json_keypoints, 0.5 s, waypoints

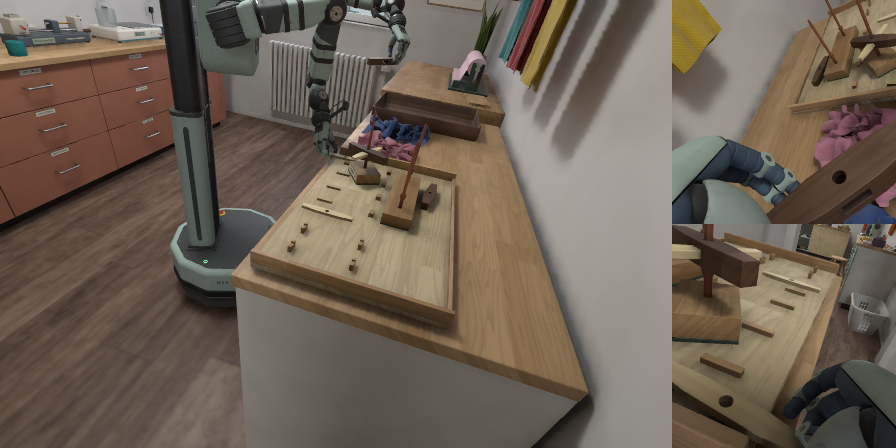R 397 -288 811, 51 -26 -82, -46 -89 -1, 17, tips 14 19 90, 14 60 91, 6 36 62, -8 34 56. L 618 24 1073, -17 -9 -98, -44 90 0, 18, tips 12 -23 105, 20 -54 106, 5 -54 105, -9 -36 47. Base. Camera 236 -1305 1255, 16 81 -57, 99 -11 12
{"right": {"points": [335.9, -257.4, 909.0, 406.0, -271.9, 810.9, 388.7, -305.0, 810.5], "thumb": [13.8, 18.5, 90.1], "index": [14.0, 60.5, 91.2], "middle": [5.6, 36.4, 62.3], "ring": [-8.4, 33.8, 56.0]}, "left": {"points": [638.5, 34.7, 1190.8, 609.3, 41.3, 1073.0, 626.0, 7.0, 1073.1], "thumb": [12.1, -22.9, 104.5], "index": [20.1, -53.8, 105.6], "middle": [5.2, -53.5, 104.9], "ring": [-8.5, -36.4, 47.1]}, "base": [0.0, 0.0, 0.000]}

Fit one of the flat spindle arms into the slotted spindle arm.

{"right": {"points": [335.1, -257.8, 909.5, 403.4, -275.6, 811.4, 390.0, -301.6, 811.1], "thumb": [14.8, 23.4, 90.1], "index": [15.1, 53.1, 91.3], "middle": [5.5, 36.2, 62.3], "ring": [-8.4, 34.6, 55.5]}, "left": {"points": [637.6, 34.5, 1191.3, 611.7, 33.9, 1073.5, 621.9, 13.0, 1073.7], "thumb": [15.4, -52.1, 92.5], "index": [17.8, -37.9, 99.6], "middle": [4.6, -39.7, 99.1], "ring": [-8.5, -36.5, 47.2]}, "base": [-0.4, 0.5, 0.001]}
